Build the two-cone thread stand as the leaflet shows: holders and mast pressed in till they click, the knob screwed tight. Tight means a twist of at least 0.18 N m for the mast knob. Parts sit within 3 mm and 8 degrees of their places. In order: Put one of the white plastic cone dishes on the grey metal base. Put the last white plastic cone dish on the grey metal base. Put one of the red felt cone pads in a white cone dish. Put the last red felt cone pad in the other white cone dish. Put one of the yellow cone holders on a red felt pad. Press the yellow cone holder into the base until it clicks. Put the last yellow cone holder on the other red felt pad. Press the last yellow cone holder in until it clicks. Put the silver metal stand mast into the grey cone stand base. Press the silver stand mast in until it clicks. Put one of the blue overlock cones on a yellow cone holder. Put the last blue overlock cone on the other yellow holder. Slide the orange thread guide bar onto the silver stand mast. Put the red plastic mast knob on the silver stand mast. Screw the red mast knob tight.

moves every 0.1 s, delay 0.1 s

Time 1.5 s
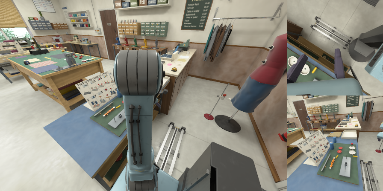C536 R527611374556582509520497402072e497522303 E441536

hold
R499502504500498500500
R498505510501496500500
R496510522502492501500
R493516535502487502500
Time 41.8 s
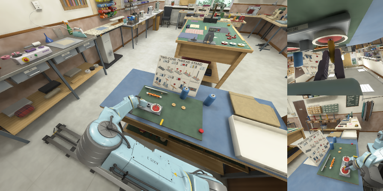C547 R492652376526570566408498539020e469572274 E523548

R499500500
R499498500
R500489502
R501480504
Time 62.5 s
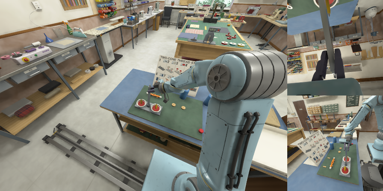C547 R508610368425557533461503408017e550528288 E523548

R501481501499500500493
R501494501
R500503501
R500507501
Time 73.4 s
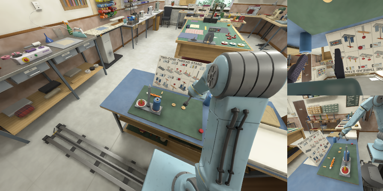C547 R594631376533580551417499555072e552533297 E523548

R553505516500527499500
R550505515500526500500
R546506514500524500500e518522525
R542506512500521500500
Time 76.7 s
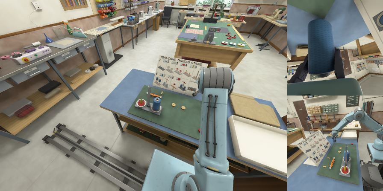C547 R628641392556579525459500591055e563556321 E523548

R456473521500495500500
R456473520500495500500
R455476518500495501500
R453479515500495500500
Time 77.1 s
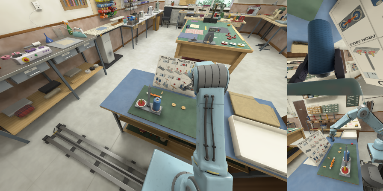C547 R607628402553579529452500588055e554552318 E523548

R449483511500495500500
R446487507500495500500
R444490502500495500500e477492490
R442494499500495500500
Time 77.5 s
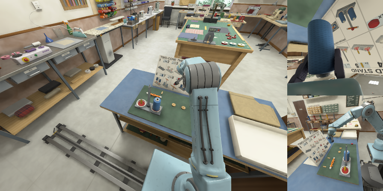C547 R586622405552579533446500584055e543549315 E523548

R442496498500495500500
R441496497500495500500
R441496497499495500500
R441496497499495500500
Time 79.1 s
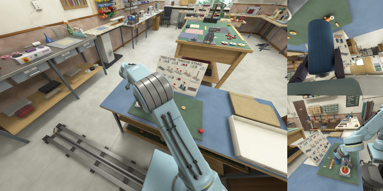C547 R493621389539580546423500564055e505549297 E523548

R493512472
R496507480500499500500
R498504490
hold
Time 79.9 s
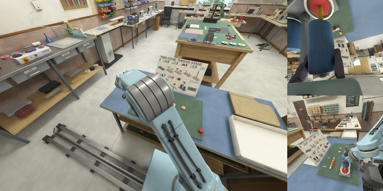C547 R490625380537580547421500562055e503546292 E523548

R501518501
R500523500
R500525501
R500524500
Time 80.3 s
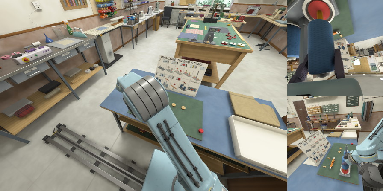C547 R491634381538579548422500562055e499550294 E523548

R500519499
R500514499
R500509500
R500507500500500500510
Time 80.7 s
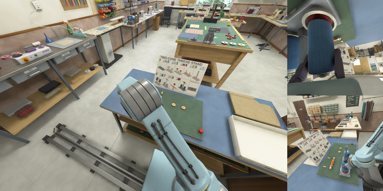C547 R491641381538579548422500562055e497553295 E523548

R500504500500500500509
hold
hold
hold
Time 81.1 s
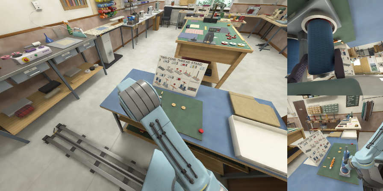C547 R491643381538579548422500562064e497554296 E523548

hold
R496494498
R492487495
R489475491500502502500
R490466491499504505500
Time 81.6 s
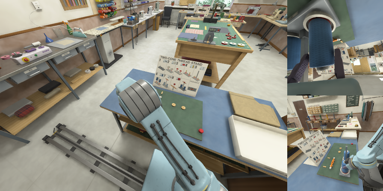C547 R488637379538579548422499563064e498551293 E523548

R496463503498508511500
R504465518496513516500
R515470530494517520500
R522475534494519524486
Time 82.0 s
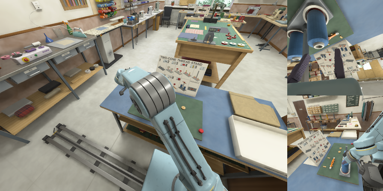C547 R490620386524590535440486578064e508546297 E523548

R531483535494520525500
R538492534494520525474
R540502529494519525500
R540510525494519525500
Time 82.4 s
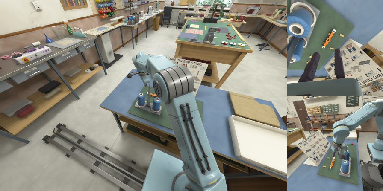C547 R506618400497597523473477593036e526549310 E523548

R536519518494519524500
R530527512495518523500
R523535505495517521500
R520540501495517521500
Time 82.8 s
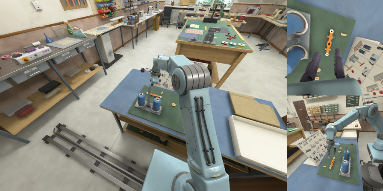C547 R517628404473594520502480598036e542553318 E523548

R519543500495516521500e541514515
R519541499495516520500
R517538499495514518500
R513532499496512516500
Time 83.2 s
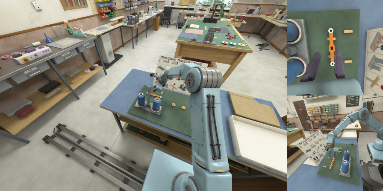C547 R525647404449583522532494595036e559560324 E523548

R509521499498508511500
R506513499499505506500
R502506500499502503500
hold
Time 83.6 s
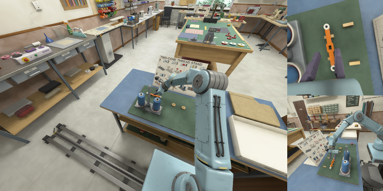C547 R528652404444579524539499592036e566564326 E523548

R500500500500500500500
hold
R499501500
R496506501
R493513502
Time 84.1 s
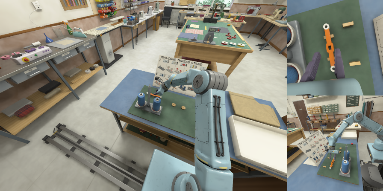C547 R527653404444579525539499592036e566565327 E523548

R491519503
R491520502
R494515499
R497508496
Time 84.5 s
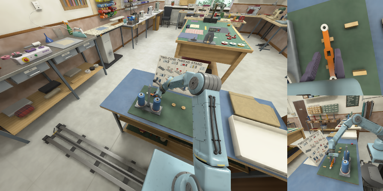C547 R524661405444579524538499592036e565570330 E523548

R499503497
hold
hold
R500500500500500500464
hold
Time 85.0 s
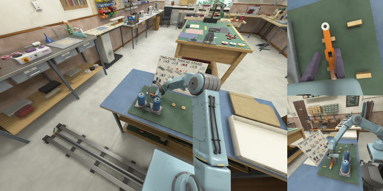C547 R523661404444579525539499592036e565570330 E523548

hold
hold
hold
hold
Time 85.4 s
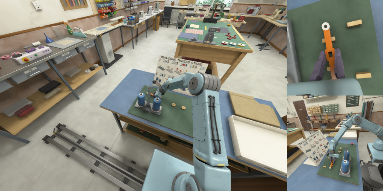C547 R523661404444579525539499592021e565570330 E523548

R500495499
R500486499
R499473498
R498458495
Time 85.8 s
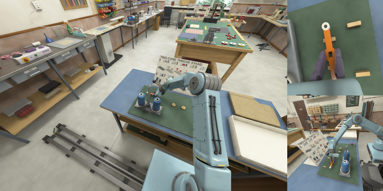C547 R523657404444579525539499592021e564566328 E523548

R497448492
R496445491
R495445491
R495443491
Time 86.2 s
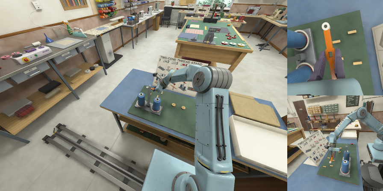C547 R522635400444579525539499592021e560551317 E523548

R495444489
R494447486
R490451479
R488455471
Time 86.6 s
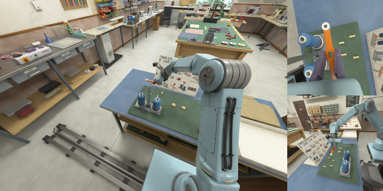C547 R519611394444579524538499592021e557539305 E523548

R485463464
R483472459
R484485461
R487497468
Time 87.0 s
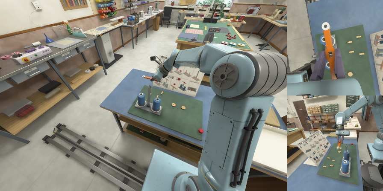C547 R512597378444579525538499592021e554528289 E523548

R491504480
hold
hold
hold
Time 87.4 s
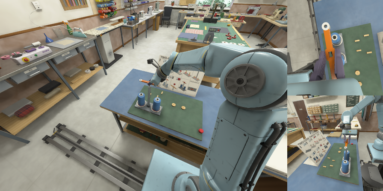C547 R509598371444579524538499592021e553526285 E523548

R500500500
hold
R500504500499500500500
R500508500
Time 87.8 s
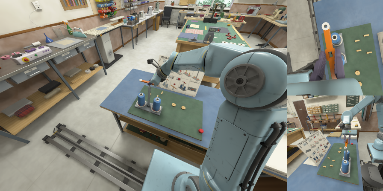C547 R509598371444579524538499592021e553527285 E523548

R500510501
R500509500
R500509500
R500508500
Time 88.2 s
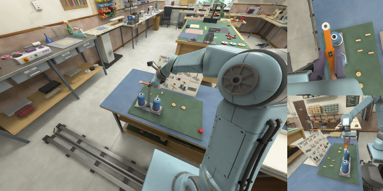C547 R509603371444579523538500592021e553527287 E523548

R500507500
R500507500500500500510
R500504500500500500509
hold
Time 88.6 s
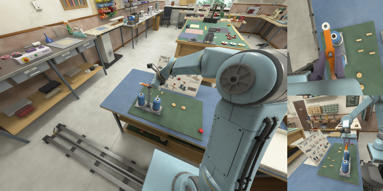C547 R509605371444579524538500592021e553528288 E523548

hold
hold
hold
hold
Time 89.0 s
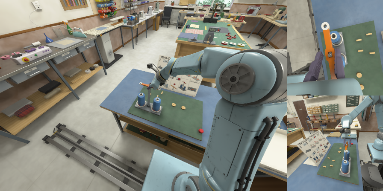C547 R509605371444579524538500592030e553528288 E523548

hold
R505494499
R512488498500499500500
R522486491501496499500
R530490484501491497500
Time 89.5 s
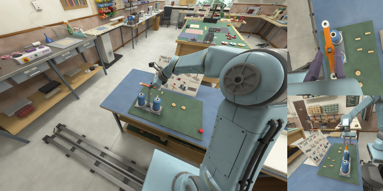C547 R514601370444580523536499593030e555526285 E523548

R537505477502485493500
R543520473504479490500e517497492
R545528470504476489500
R546529469504475489513
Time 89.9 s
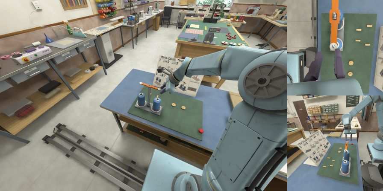C547 R532607359450586512508491599030e561525281 E523548

R545531470504474489500
R546532470504475489500
R546533470504475488500
R546533470504474488500
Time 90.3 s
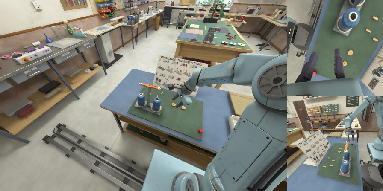C547 R552621346463593502469486594043e567525280 E523548

R546533471504474488500
R546534471504475488500
R543532473504476489500
R541531475504477490500
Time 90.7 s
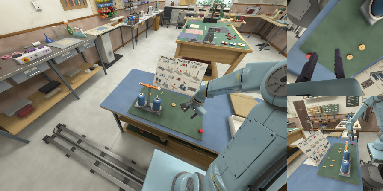C547 R572636334479598497434488575043e572526280 E523548

R538530476504478490500
R536530478504480490500
R533528481504482491500
R529524482503483492500
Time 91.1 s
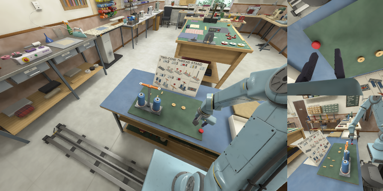C547 R587648324493600499414495551043e579529283 E523548

R520517487502487494500
R512511493501493496500
R506506497501497498500
hold
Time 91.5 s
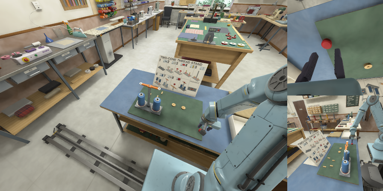C547 R594654320500600501408499539043e581530285 E523548

hold
hold
R500507499
R500514498
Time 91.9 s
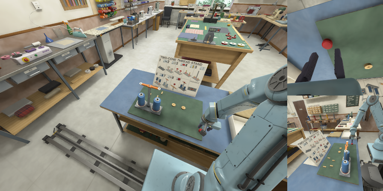C547 R594655320500600501408500539043e582531286 E523548

R500520499
R501521498
R503516498
R504509498500500500460
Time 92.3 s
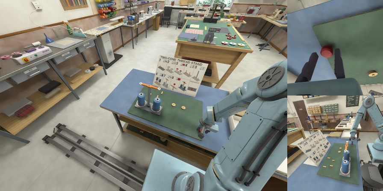C547 R594663319500600501408499539043e585536292 E523548

R502503499500500500460
R501500500500500500460
R500500500500500500464
R500500500
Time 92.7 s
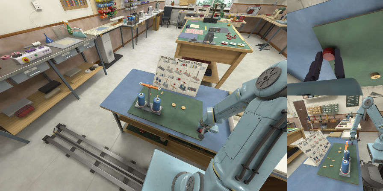C547 R595664319500600501408499539029e586536293 E523548

hold
R500499501
R499492501500499500500
R497485503500495500500
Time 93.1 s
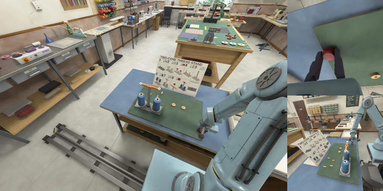C547 R595663319500600501408499538029e585535291 E523548

R491477513500484500500
R484473524500472500500
R479471529500463500500
R476471531500460500500
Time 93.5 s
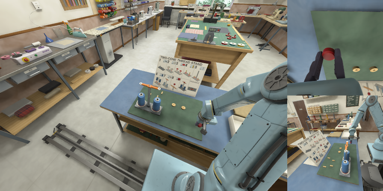C547 R589651328500600501400500501029e581531286 E523548

R474472532500459500500
R472472531500458500500
R471472528500459500500
R468472526500459500500
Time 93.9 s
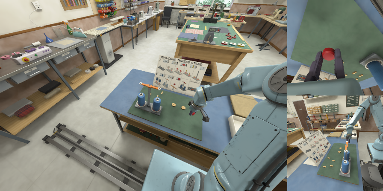C547 R576639341500600500418501442029e578529284 E523548

R466473524500459501500
R465473523500458501500
R465472522500458500500
R464472522500459500500
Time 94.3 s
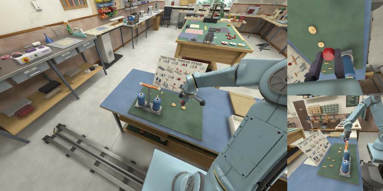C547 R561626351500600500467500405029e576529285 E523548

R464473522500459501500
R465473522500459501500
R464472522500458500500
R464473522500458500500e497510519
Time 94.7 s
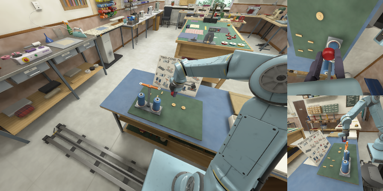C547 R545614361500600500529500404029e574532291 E523548

R464473522500458500500e496512521
R465473522500459500500
R464473521500459500500
R463475519500458500500
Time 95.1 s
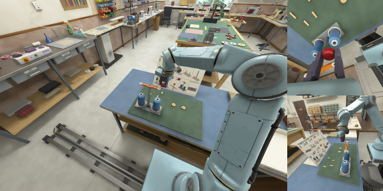C547 R530602370500600500580500440029e570537300 E523548

R464482509500459500500
R466490498500462500500
R473496490500471501500
R481501489500480501500
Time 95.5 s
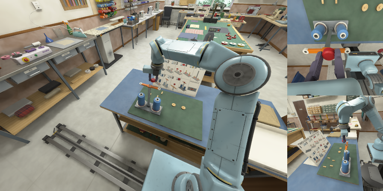C547 R516596370499600500599501490029e565540305 E523548

R491502492500489500500
hold
hold
R500500500
hold
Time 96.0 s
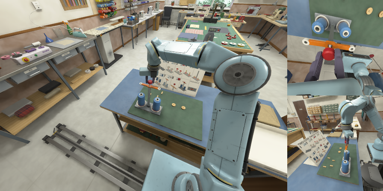C547 R513597368499600500600501499029e564539305 E523548

R500503500
R500506501
R500508501
R500508500
R501507500
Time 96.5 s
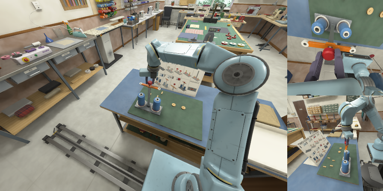C547 R513599368499600500600501499029e564540305 E523548

R500506500501502500500
R500504499501510500500
R500501497500521500500
R499501496500535500500
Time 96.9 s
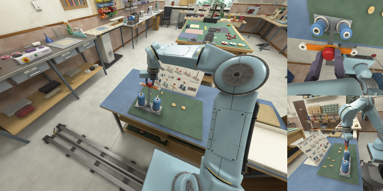C547 R513601368499600501599501489029e564539305 E523548

R498501495500546500500e494495494
R497501495500551500500
R496501496500551500500
R495501497500550500500
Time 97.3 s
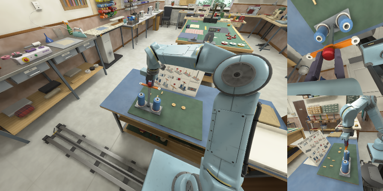C547 R512601366500600500570501429029e560537302 E523548

R495501498500550500500
R494501499500552500500
R494501500500553500500
R494501501500553500500
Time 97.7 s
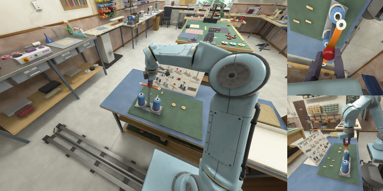C547 R510601365500600500501500400029e555535299 E523548

R494501503500553500500
R495501504500553500500
R496501505500554500500e490501501
R497501506500553500500e491502502
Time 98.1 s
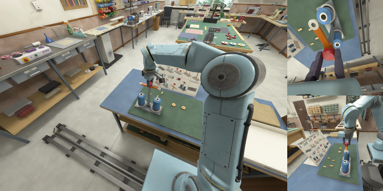C547 R507601366499600500429500429029e550534298 E523548

R498501507500554500500e490501501
R499501507500554500500
R500501507500555500500
R502501507500555500500
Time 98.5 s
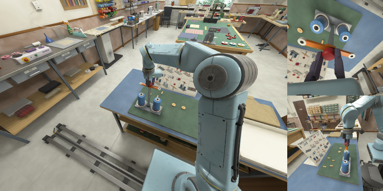C547 R506601368499600500400499502029e545535299 E523548

R503501507500556500500
R505501506500557500500
R506501505500556500500
R506501504500555500500
